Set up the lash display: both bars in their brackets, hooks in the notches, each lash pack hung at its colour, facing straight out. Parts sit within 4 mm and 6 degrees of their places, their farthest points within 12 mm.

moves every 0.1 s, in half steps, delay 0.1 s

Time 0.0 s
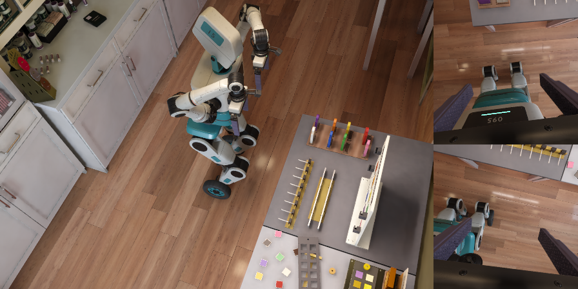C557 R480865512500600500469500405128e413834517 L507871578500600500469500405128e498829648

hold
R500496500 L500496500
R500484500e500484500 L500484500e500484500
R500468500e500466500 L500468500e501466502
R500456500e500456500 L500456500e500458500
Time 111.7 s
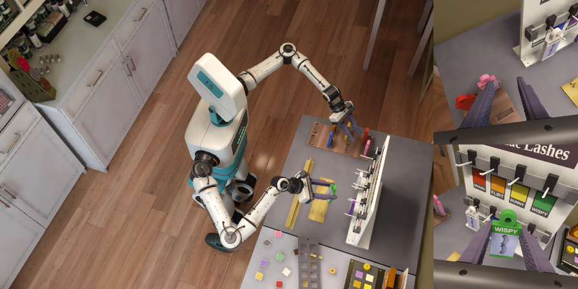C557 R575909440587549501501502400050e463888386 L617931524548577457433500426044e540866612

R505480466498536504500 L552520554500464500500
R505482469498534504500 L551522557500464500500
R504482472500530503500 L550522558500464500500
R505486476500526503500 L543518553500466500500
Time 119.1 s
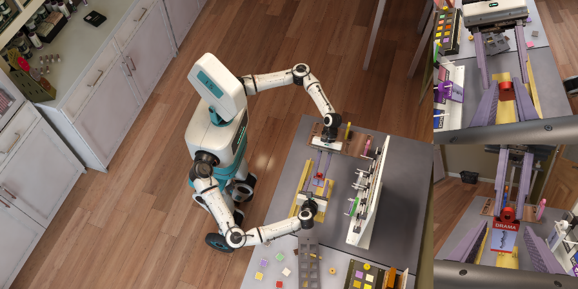C557 R563926466534537587593499464070e467899390 L563920466477577440407501537027e553868577

R506508518
R504504509
hold
hold
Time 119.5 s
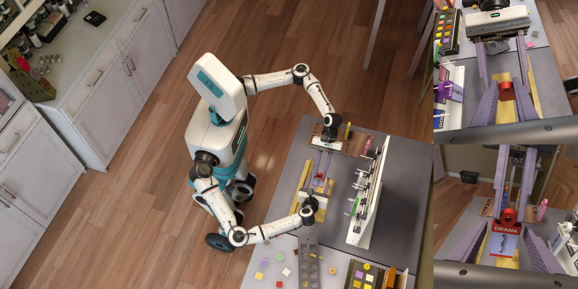C557 R564928469534537587593500464058e469901392 L563920466477577440407501537027e553868577

hold
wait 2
L500500500501500502512
hold
hold
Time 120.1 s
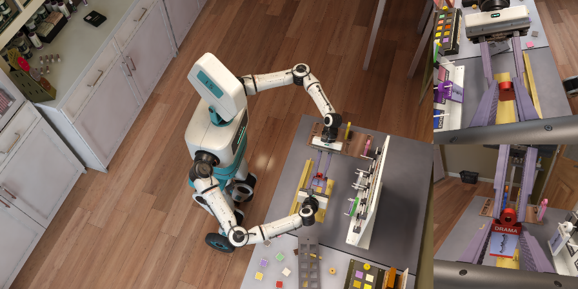C557 R564928469534537587593500464051e469901392 L563920466476577440407500537027e553868577

hold
hold
hold
L502496503
L506480515
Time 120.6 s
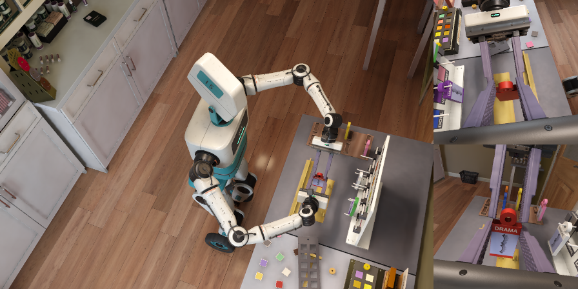C557 R564928469534537587593500464051e469901392 L563920466476577440407500537039e553868577

R501498502500502500500 L511464529
R506496505498508501500 L516452543500498500500e492474536
R515492507498516501500 L518452551500496500500
R521486509500524503500 L514466547500490500500
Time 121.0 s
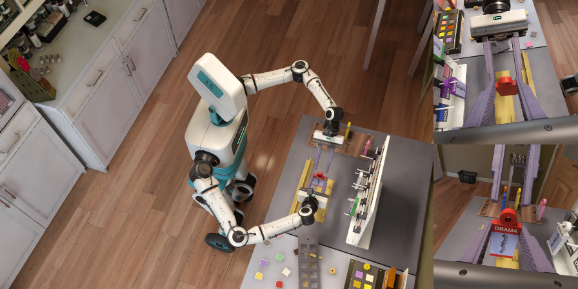C557 R565928470536537585592500461051e468900392 L565913472477577440407500536039e552865582

R527482510498532504500 L511490542500484500500
R530480510498536504500 L510510545500476500500
R530480510498534504500e508442487 L509520546500472500500
R526482508500532503500e516430491 L506524545500470500500
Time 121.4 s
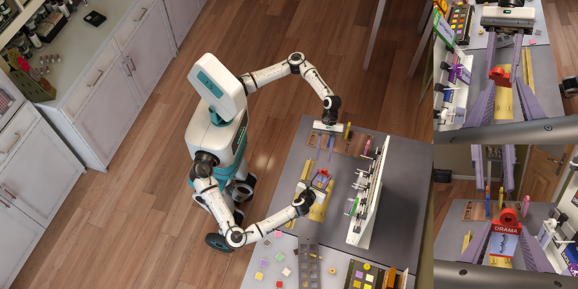C557 R571924472553540575581501442051e467895389 L568910482485577438403500524039e549863593

R523484508500530503500e526408498 L506524542500472500500
R516488508500522503500e525420504 L505520538500476500500
R510488507500518503500e514464505 L505516534501480502500
R512492506501518504500e509508506 L503516528501482502500
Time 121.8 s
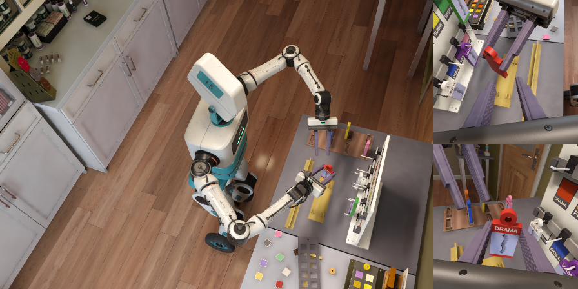C557 R576921474567541562567501426051e472878388 L569914492498576435400501503039e543864605

R515490504500516503500 L503514525500482500500
R518490504500520503500 L505516531500480500500
R522484503498528501500 L507522544500472500500
R528482504498534501500 L507530554500466500500e467502544
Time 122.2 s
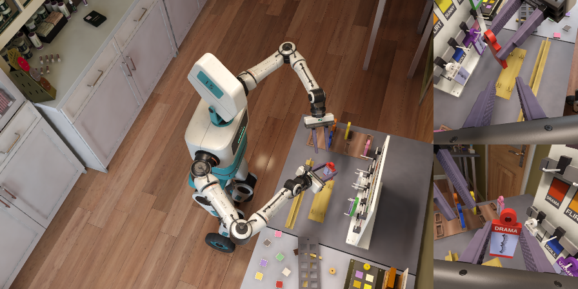C557 R579918475574543552556503418051e474882390 L570918498507576436401500489039e539864612

R529478506500538503500 L508530559500464500500e464504546
R528478507500538503500 L509530560500462500500e465510540
R526478506500536503500 L511530559501462502500
R526480506498536504500 L514530557501462502500
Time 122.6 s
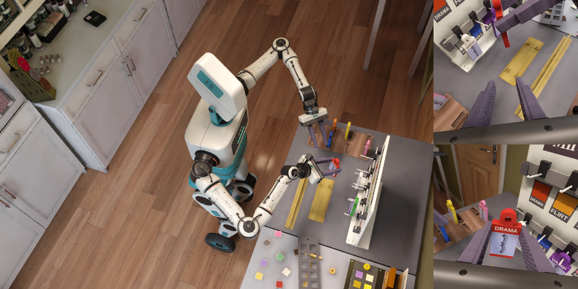C557 R585914477584545530532503405051e482890397 L572924511525576440408500462039e532866622

R526480506498536504500 L517532557500462500500
R523482508498536504500 L521530556500462500531
R522480506498538504500 L524530557501462502500
R522478506497538502500 L527530554500464500500
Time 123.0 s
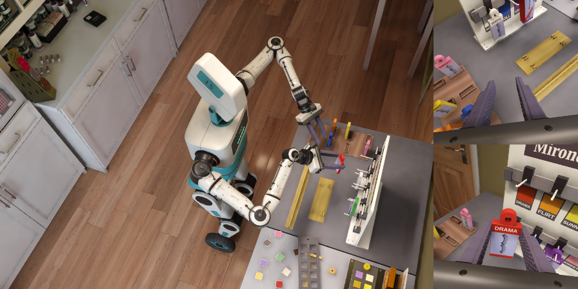C557 R590910478588548506505502400051e494890410 L576931523541576450422500437039e525869628

R522480506497536502500 L531532552500462500500
R520482507500534503500 L532532551500462500500
R518484507500530503500 L535530548500464500500
R518486504500526503500 L536526546500466500500
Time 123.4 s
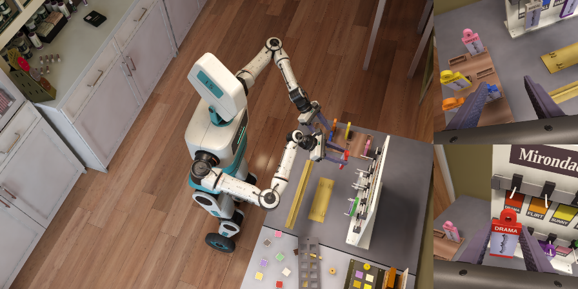C557 R595905480585550481478501403051e504886427 L582938535553576463443500418070e523872630

R522490499498520501500 L528520534503472500500
R527498493498512501500 L518514521503482500500e509496491
R533504488 L510506510500492500500e503494498
R533504488500502500500
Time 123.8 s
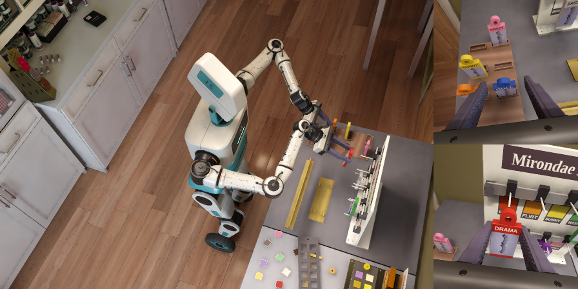C557 R600903480580551468463500407051e508883438 L588943543559577475461500408070e525873629

R520502493
hold
R499500498
hold
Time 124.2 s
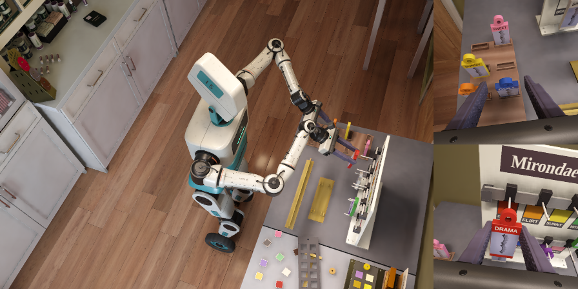C557 R604904478579551467462499408051e509883440 L588943543559577476462500407070e525873629

R500502500499498498500 L502506499
R500502500499498496500 L506522498
R503502498498498494500 L511536495
R511504495498498497500e498498494 L514544492
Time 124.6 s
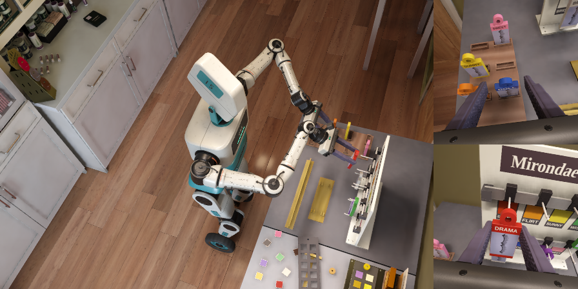C557 R604904478581549467463500407051e509884439 L589945543559577476462500407070e526873628

R516506491e499494496 L515544494
R520506490499500498500 L512540496
R521506492 L509532496500500500478
R522504494499500498500 L505516496
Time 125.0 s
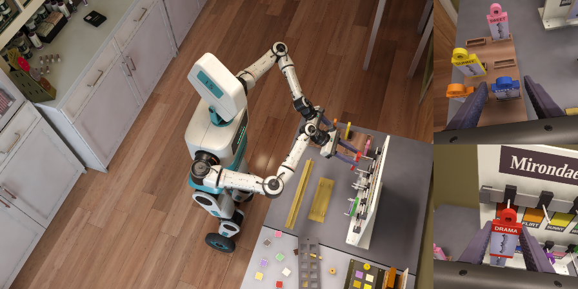C557 R607905476582547467463499407051e508883438 L592954542559577476462500407070e529876625

R523504491499500496500 L503506500
R523506491498498494500
R520506490498498494500
R519504491497500492500
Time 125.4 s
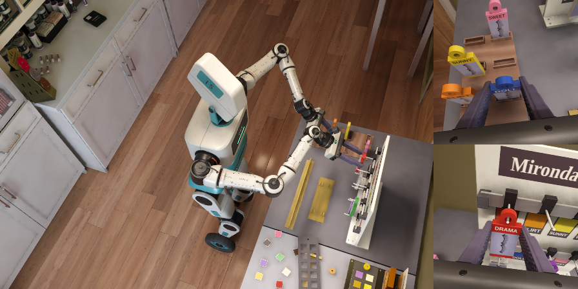C557 R613906474583545467464499407051e509884439 L593957542559577476462500407051e530877624

R517504493497500492512
hold
hold
hold
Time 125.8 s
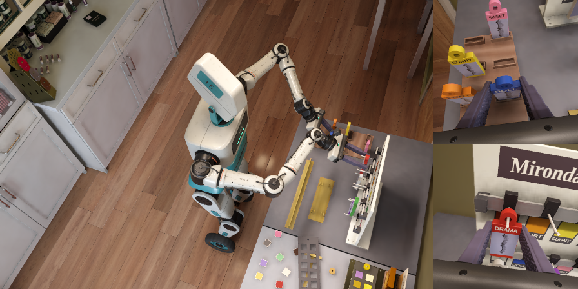C557 R616907473585541467464499407051e508885440 L593957542559577476462500407051e530877624

R500500500
hold
hold
hold
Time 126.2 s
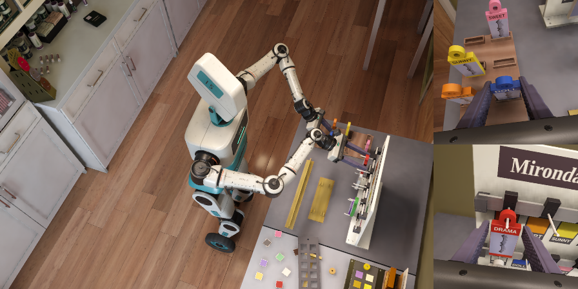C557 R616907473585541467464499407063e508885440 L593957542559577476462500407051e530877624

R483492507 L500480500
R465482513 L500462497
R450474517e497490482 L500454493
R442474515e498490484 L499458486
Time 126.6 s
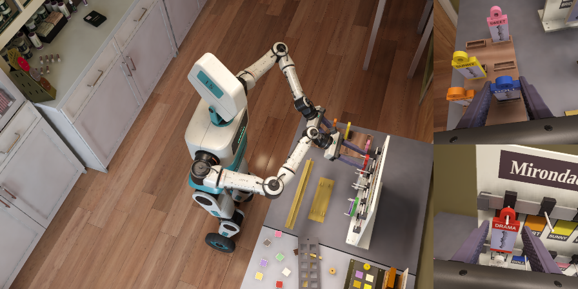C557 R611904475585540467464499407063e508885438 L593951541559577476462500407051e530875625

R444480501e494494475 L499466471501500502500
R451488484e491498467 L499480454
R457496462e483502453 L499490431502500503500e548484440
R460500442e475506439 L497494411502500506500e560484419
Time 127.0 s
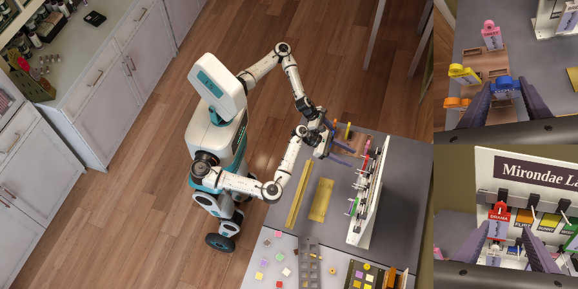C557 R599901474585540467464499407063e507884432 L592945533558578476462500407051e533873621

R455506421e463508423 L496494399e560488406
R451508409e452508414 L495496395501500504500
R449508406e443510415 L494494393502500506500
R449508406e437510420 L495494395504500505500
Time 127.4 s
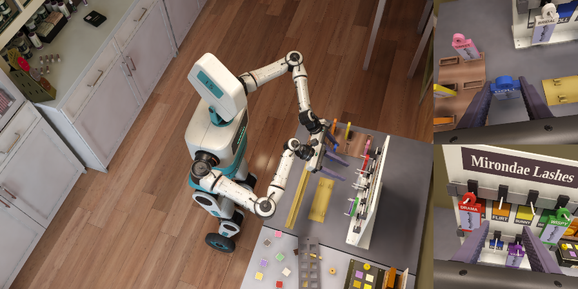C557 R589902456585540467464499407063e499885415 L592944511555580477462500407051e546870601

R450508405e428506421 L495494395502500506500
R450508405e421502426 L495496395502500506500
R449508406500502500500e414500429 L495494395501500504500
R450510408e408498436 L493494396501500504500
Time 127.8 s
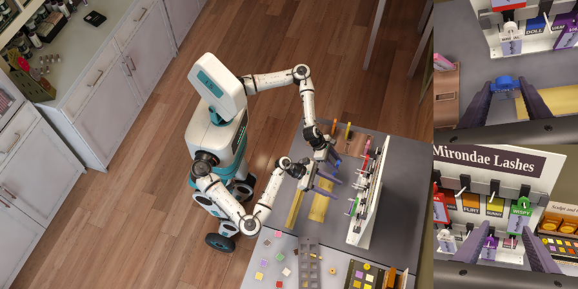C557 R577903435585540467464499407063e482887397 L591943487551583480463500407051e553869577

R450508408e400494441 L496494404501500504500
R449508406e397488451 L499496417
R449508406 L508498437501500502500
R450508408 L520502453
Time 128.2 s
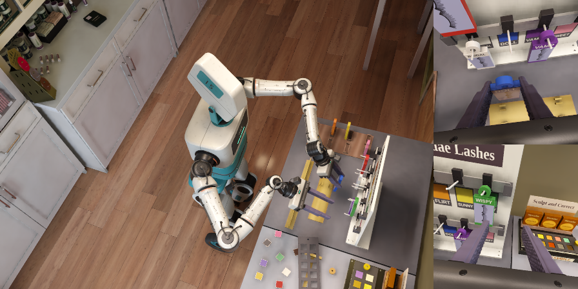C557 R566905415585541466464499407063e461886384 L590942467549585481463500407051e552870556

R450506408 L531504468498502501500
R454508413 L532506479
R462504431 L520504490
R475504452
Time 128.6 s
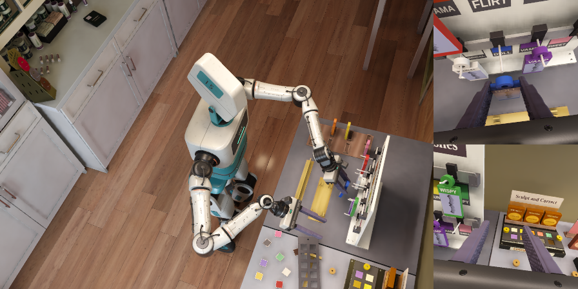C557 R556907395585541466464499407063e437882379 L596943461548586481462500407051e550872547

R488502477
hold
hold
R500500500
